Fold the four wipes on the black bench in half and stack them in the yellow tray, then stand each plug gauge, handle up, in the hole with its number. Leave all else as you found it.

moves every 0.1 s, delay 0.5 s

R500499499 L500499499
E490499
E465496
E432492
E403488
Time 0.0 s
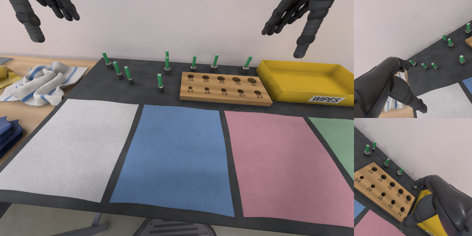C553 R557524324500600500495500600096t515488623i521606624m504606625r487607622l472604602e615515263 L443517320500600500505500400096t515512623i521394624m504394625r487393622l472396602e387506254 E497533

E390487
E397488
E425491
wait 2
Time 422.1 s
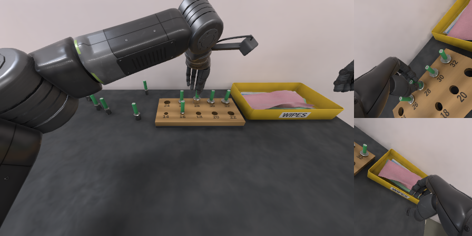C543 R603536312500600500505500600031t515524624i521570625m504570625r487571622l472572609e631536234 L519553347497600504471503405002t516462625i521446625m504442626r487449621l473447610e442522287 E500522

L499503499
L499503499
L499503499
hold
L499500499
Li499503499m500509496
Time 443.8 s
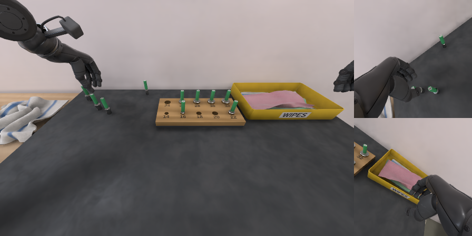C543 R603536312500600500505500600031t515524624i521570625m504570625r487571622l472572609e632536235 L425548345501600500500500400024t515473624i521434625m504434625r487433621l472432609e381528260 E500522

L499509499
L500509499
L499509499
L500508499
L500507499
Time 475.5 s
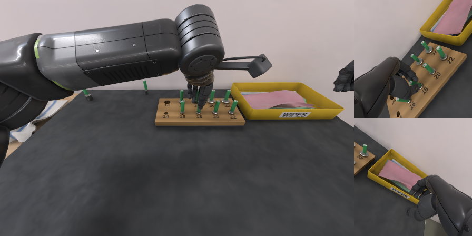C543 R603536312500600500505500600031t515524624i521570625m504570625r487571622l472572609e631536235 L519556330500600507466506406010t516466624i521444625m504438626r487446621l473445609e433518285 E500522

L499495499
L499490499
L499486498
L499483498
L499483499e504490496
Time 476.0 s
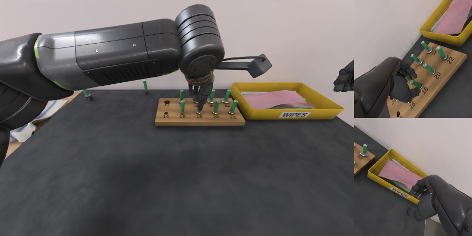C543 R603536312500600500505500600031t515524624i521570625m504570625r487571622l472572609e631536235 L519556330500600507466506406024t516473624i521434626m504433625r487434621l472432609e433518285 E500522

L499486499e503493497
L499489499e503495498
hold
hold
L499499499
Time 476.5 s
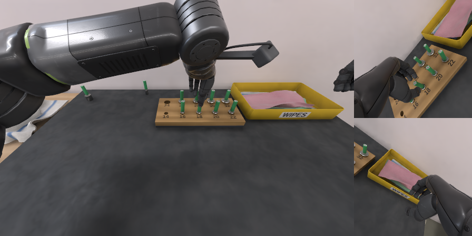C543 R603536312500600500505500600031t515524624i521570625m504570625r487571622l472572609e631536235 L519551329500600507466506406024t516473624i521434626m504433625r487434621l472431609e433516284 E500522

hold
hold
L486496503499499500500
L472493507497498500500
L461491510495496499500
L461493509495496499500
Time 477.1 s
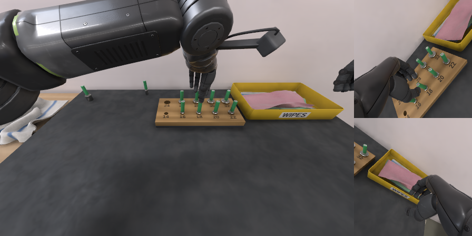C543 R603536312500600500505500600031t515524624i521570625m504570625r487571622l472572609e631536235 L519548330500600507466506406024t516473624i521434626m504433625r487434621l472431609e434514284 E500522

L460495510497496500500e475503495
L458496511499496500500e473501493
L456497511500495500500
L455497511500495500500
L456500511500495500500
L456499513500495500500
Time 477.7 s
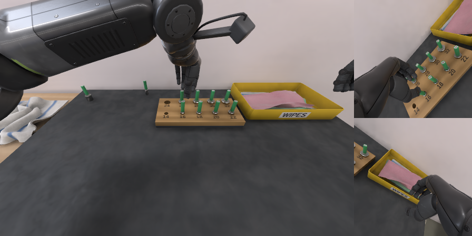C543 R603536312500600500505500600031t515524624i521570625m504570625r487571622l472572609e631536235 L505546333500600501470501404024t516473624i521434626m504433625r487434621l472431609e423516282 E500522

L456498512500495500500
L455498511500495501500
L452499512500495500500e477506489
L450500513500495500500e477506488
L448501513500495500500e478506488
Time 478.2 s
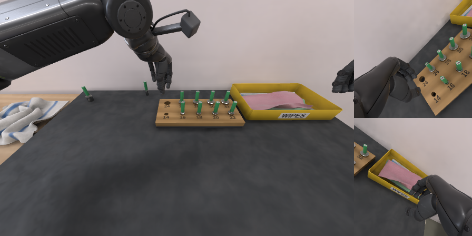C543 R603536313500600500505500600031t515524624i521570625m504570625r487571622l472572609e631536235 L487546339500600501477501403024t516473624i521434626m504433625r487434621l472431609e412518280 E500522

L448500513500494500500
L448499513500494500500
L447501513500494500500
L448502513500495500500
L448501514501494500500e487506492
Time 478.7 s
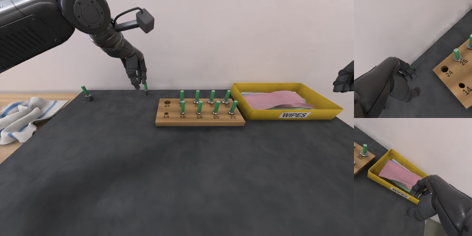C543 R603536312500600500505500600031t515524624i521570625m504570625r487571622l472572609e631536235 L465545345500600500486500401024t516473624i521434626m504433625r487434621l472431609e400521274 E500522

L448500513501494501500e490503492
L449500512500494501500e492503493
L456502510500496500500
L464503509500497500500
L470503508501497500500
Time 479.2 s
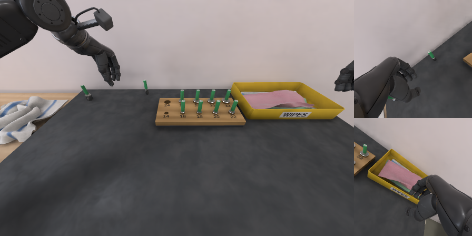C543 R603535312500600500505500600031t515524624i521570625m504570625r487571622l472572609e631536234 L437546352501600500496500400024t516473624i521434626m504433625r487434621l472431609e390525268 E500522

L471503507500496501500
L470503507500497500500
L472503507500497500500
L479505505
L488506503
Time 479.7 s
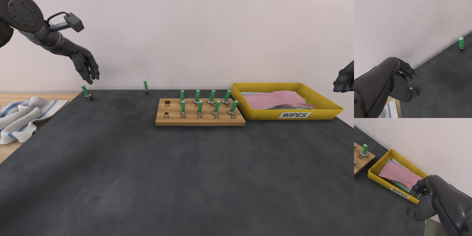C543 R603536313500600500505500600031t515524624i521570625m504570625r487571622l472572609e632536234 L418547358500600500503500400024t516473624i521434626m504433625r487434621l472431609e387527266 E500522

L493507501
L494508500
L496508500
L498509499
L500509499e498502498
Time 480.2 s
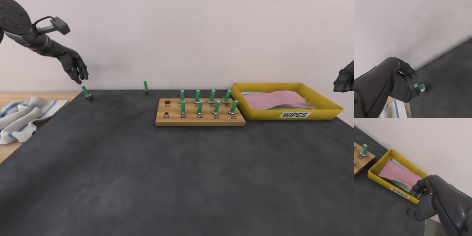C543 R603536312500600500505500600031t515524624i521570625m504570625r487571622l472572609e632536234 L405549362500600500508500400024t516473624i521434626m504433625r487434621l472431609e387529266 E500522

L500509499
L500508499
L500508499
L500507499
L500505499
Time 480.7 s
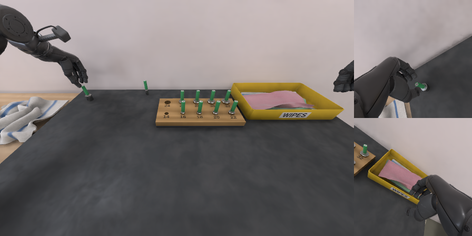C543 R603536312500600500505500600031t515524624i521570625m504570625r487571622l472572609e632536234 L402554363500600500508500400024t516473624i521434626m504433625r487434621l472431609e386531266 E500522

hold
hold
hold
L500498498
L501498497t499498500i500504500m500503500r500502500l500503500
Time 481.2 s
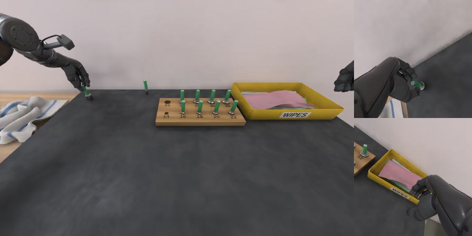C543 R603535312500600500505500600031t515524624i521570625m504570625r487571622l472572609e632536234 L402558362500600500508500400024t516473624i521434626m504433625r487434621l472431609e384533265 E500522

Lt499496500i500506500m500505500r500504500l500505500
L500499498i500506500m500505500l500505500
Lt500496501i500506500m500505500r500504500l500506500
Li500506500m500505500r500504500l500506500
Lt500496500i500507500m500505500r500504500l500506500
Lt500494500i500507500m500505500r500504500l500506500
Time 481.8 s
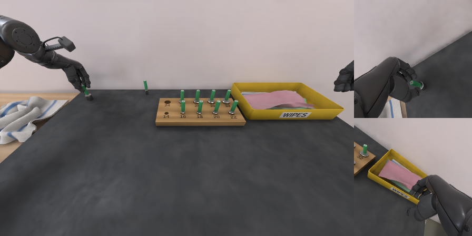C543 R603535312500600500505500600031t515524624i521570625m504570625r487571622l472572609e632536234 L403559362500600500508500400021t515472624i521436626m504435625r487435621l472433609e384533265 E500522

Lt500494500m500505500r500504500l500506500
Lt500497499i499503499m500501499r500507500l500506500
Lt501493497i499504498m500502498r500508500
Lt501488495i499506497m501503497
hold
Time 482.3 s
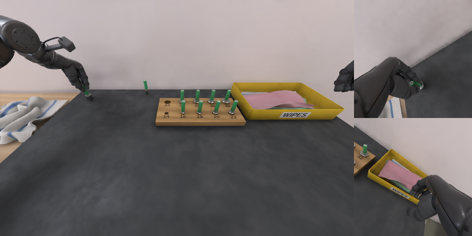C543 R603535312500600500505500600031t515524624i521570625m504570625r487571622l472572609e632536234 L403559362500600500508500400006t515466625i522446626m504443626r487442621l472443609e384533264 E500522

Lt501493498i500504499m500504499
hold
Lt501494498m500505498
Lt500493498i499505498m501505498r500501500l501501500
hold
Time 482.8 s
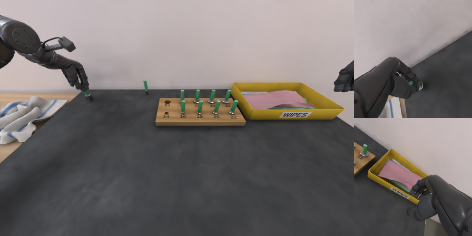C543 R603535312500600500505500600031t515524624i521570625m504570625r487571622l472572609e632536234 L403559362500600500508500400003t515464624i521448625m504443625r487451621l472449609e384533264 E500522

hold
L500496499t501491498i500503499m500505498
L500495499
L500493499
L500492499
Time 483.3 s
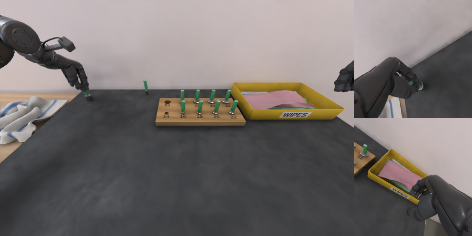C543 R603535312500600500505500600031t515524624i521570625m504570625r487571622l472572609e632536234 L403559362500600500508500400003t515464624i521449625m504443626r487452621l473450610e384533264 E500522

L500487499t500492497i499504498m501506497
L500482499
L500478499t500491497i499504499m501507497
L500479499t500489497
L500485499
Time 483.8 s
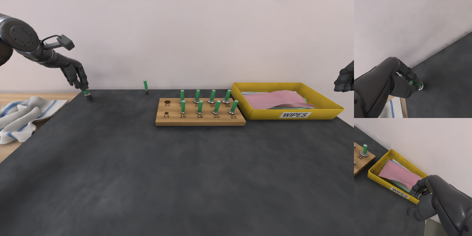C543 R603535312500600500505500600031t515524624i521570625m504570625r487571622l472572609e632536234 L403557362500600500508500400002t515463624i522449625m504443626r487452621l473450609e384532265 E500522

Li499505498r500501500l500501500
Lm500508496
hold
hold
L505498498500500501500
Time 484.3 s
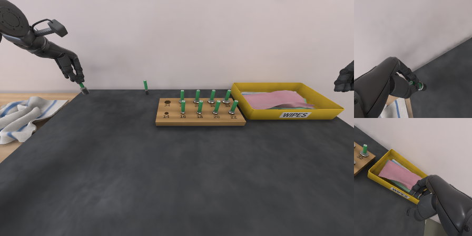C543 R603535312500600500505500600031t515524624i521570625m504570625r487571622l472572609e632536234 L403549362500600500508500400002t515463624i521450626m504443626r487452621l473450609e386529266 E500522

L510498496
L518498495501501501500
L522497493501502501500e500497498
L525497493501503502500e502497500
L526496493501502502500e503497501
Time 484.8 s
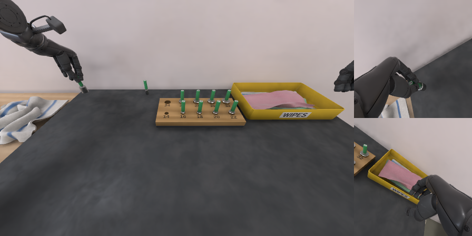C543 R603535312500600500505500600031t515524624i521570625m504570625r487571622l472572609e632536234 L403549362500600500508500400001t515463624i521450625m503443626r487453621l473451609e387529266 E500522

L527497493501502501500e503497501
L526497493501502501500
L530497493501503501500
L534498493500503500500
L538498493500504500500
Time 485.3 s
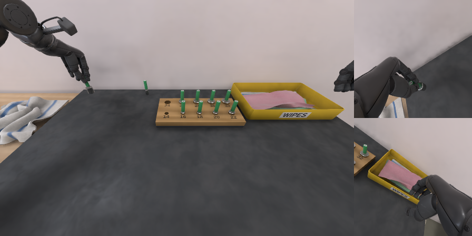C543 R603536312500600500505500600031t515524624i521570625m504570625r487571622l472572609e632536234 L412548360497600501505502400001t515463624i521450625m503443626r487453621l473451609e387528266 E500522

L539498493500504500500
L539498493500504500500t499489496i500504498
L539498493500504500500e513493509
L537498493500504500500
L538497493500504500500
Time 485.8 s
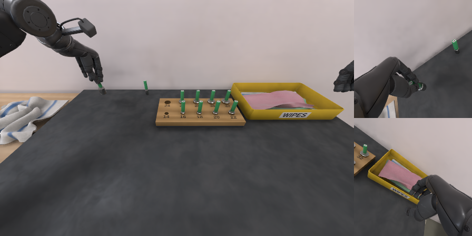C543 R603536312500600500505500600031t515524624i521570625m504570625r487571622l472572609e632536234 L427548357496600503501503400001t515463624i521450625m503443626r487453621l473451609e389526267 E500522

L538497493500504499500i500503499m501509496
L538498493500504499500
L537498493500504500500
L537498493500504500500e520494511
L538498493500504500500e521493510
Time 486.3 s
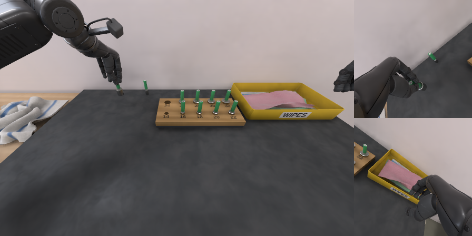C543 R603536312500600500505500600031t515524624i521570625m504570625r487571622l472572609e631536234 L447547354496600503494503400001t515463624i521450625m503443626r487453621l473451609e396523272 E500522

L537498493500503500500e522493509
L534498494500503500500
L530499495500503499500
L528501495
L527501494501502500500
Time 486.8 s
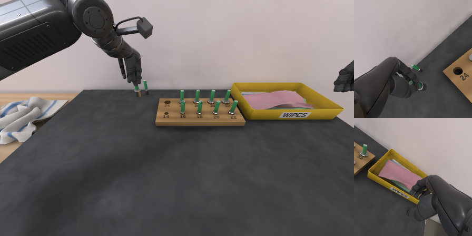C543 R603536312500600500505500600031t515524624i521570625m504570625r487571622l472572609e631536234 L464547351496600503488503401001t515463624i522450625m503443626r487453621l473451609e403522276 E500522

L527501494501503500500
L527500495
L519503496
L510505497i499502499m501510495e509498503
L504507498500500500500
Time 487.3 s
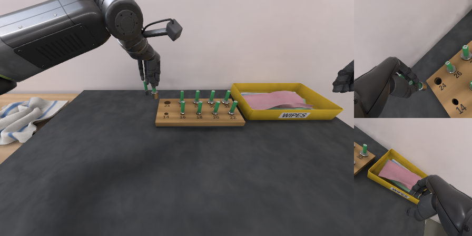C543 R603536313500600500505500600031t515524624i521570625m504570625r487571622l472572609e631536234 L480548349497600503483503401001t515463624i522450625m503443626r487453621l473451609e412520280 E500522

L503505499
L503503499m501509496
hold
hold
hold
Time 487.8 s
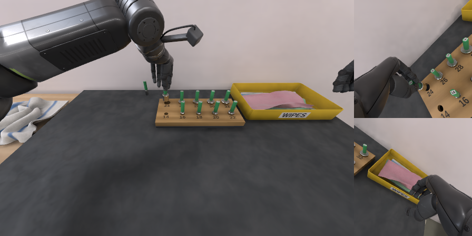C543 R603536313500600500505500600031t515524624i521570625m504570625r487571622l472572609e631536234 L490550348497600504481503402001t515463624i521450625m503443626r487453621l473451609e418520283 E500522

L498500498
L498502498
L498503498
L499502499
L499502499
L499502499t498490497
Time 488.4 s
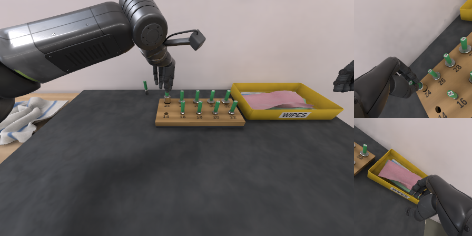C543 R603536313500600500505500600031t515524624i521570625m504570625r487571622l472572609e631536234 L491551348497600504481503402001t515463624i521450625m504443626r487453621l473451609e419520283 E500522

hold
hold
hold
L499499499
L499500499
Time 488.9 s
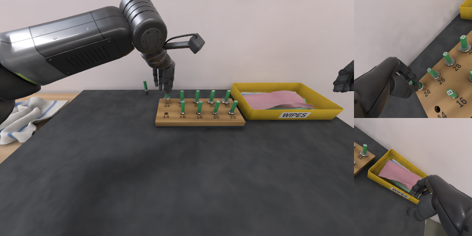C543 R603536313500600500505500600031t515524624i521570625m504570625r487571622l472572609e631536234 L491553347497600504481503402001t515463624i521450625m504443626r487453621l473451609e419520283 E500522

L499502499
L499503499
L499503499
L499503499
L499502499
L499502499
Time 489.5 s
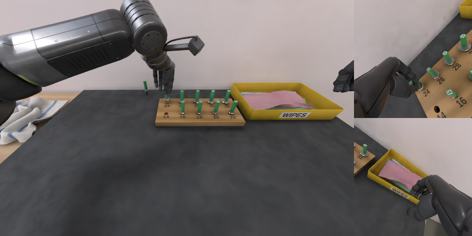C543 R603536313500600500505500600031t515524624i521570625m504570625r487571622l472572609e631536234 L491554347497600504481503402001t514463624i521450625m504443626r487453621l473451609e418521283 E500522

hold
L499500499
hold
hold
L499499499t499495498i500501500m501505498
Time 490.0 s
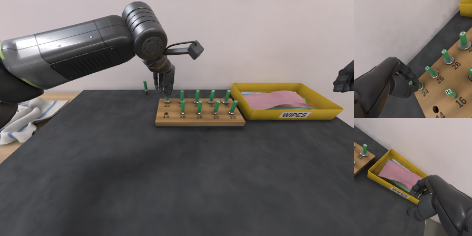C543 R603536312500600500505500600031t515524624i521570625m504570625r487571622l472572609e631536234 L491556347497600504481503402001t514463624i521450625m504443626r487453621l473451609e418522283 E500522

Lt500499500i500501500m500501500
Lt500501500i500499500m500499500r500499500l500499500
Lt500501500i500498500m500498500r500498500l500498500
Lt500502500i500497500m500498499r500497500l500497500
Lt500503500i500496500m500498499r500496500l500496500
Lt500508500i500486500m500493499r500487500l500490500
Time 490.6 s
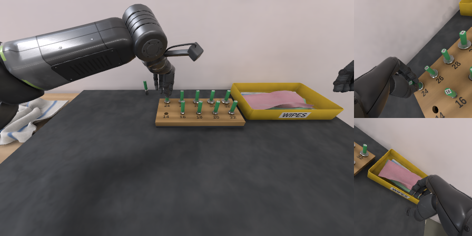C543 R603536313500600500505500600031t515524624i521570625m504570625r487571622l472572609e631536234 L491557347497600504481503402002t514463624i521450625m504443626r487453621l473451609e418522283 E500522

Lr500482501l500486500
Lr500487500l500490500
Lr500494500l500493500
Lt501500500l500495500
Lm500501500
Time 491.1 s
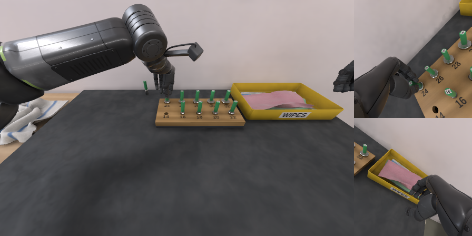C543 R603536313500600500505500600031t515524624i521570625m504570625r487571622l472572609e631536234 L491557347497600504481503402009t514467625i521446625m504439626r487449621l473447609e418522284 E500522

L499498499
L499496499
L499492499
L499487498
L499484498
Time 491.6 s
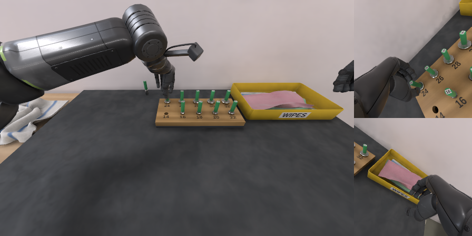C543 R603536313500600500505500600031t515524624i521570625m504570625r487571622l472572609e631536235 L491557347497600504481503402024t515473625i521434625m504433625r487433621l473433609e418522284 E500522

L499483498
L499485499
L499488499
L499492499
hold
